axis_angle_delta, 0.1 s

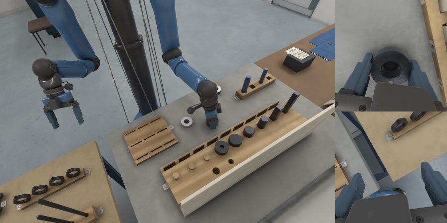R 416 -261 205, 50 0 -87, 0 -100 0, 94. L 424 359 27, 3 17 -99, 99 -17 0, 58. Base. Camera 886 148 760, -62 0 -79, 15 98 -11

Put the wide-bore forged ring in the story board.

right position: 0.0 0.0 0.0
left position: 2.6 -1.2 3.5; rotation: 0.24 -0.97 -0.06 0.2; gripper: 4.8
base: 0.0 0.0 0.0
